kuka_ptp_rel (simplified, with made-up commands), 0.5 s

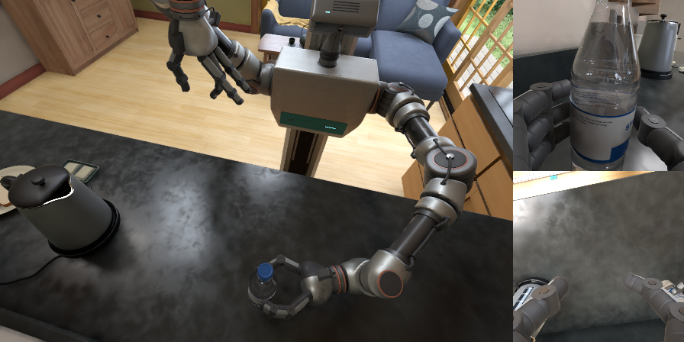R joints -26 147 51 68 -45 112 121, 484 -280 369, 0 0 -100, 10 99 0, 52, tips 0 -39 145, 23 103 128, 0 31 146, -23 103 128. L joints 100 16 -118 55 -138 -37 -24, 779 -44 90, 37 -93 0, -93 -37 0, 53, tips 0 39 145, 23 -32 147, 0 -32 147, -23 -32 146. Torso joints 571. Camera 928 -48 677, -62 -13 -77, -25 97 4

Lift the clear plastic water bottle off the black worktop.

R: PTP_REL {A1 -2.69, A2 0.05, A3 2.83, A4 0.13, A5 -1.61, A6 -0.60, A7 7.00}
R: GRIP(49.6)
R: SET_thumb({thumb_x 0.0, thumb_y 2.4, thumb_z -0.3})
L: PTP_REL {A1 5.46, A2 -1.20, A3 -1.64, A4 1.57, A5 -1.83, A6 -4.14, A7 6.13}
L: GRIP(38.6)
SET_torso({t1 -0.9})
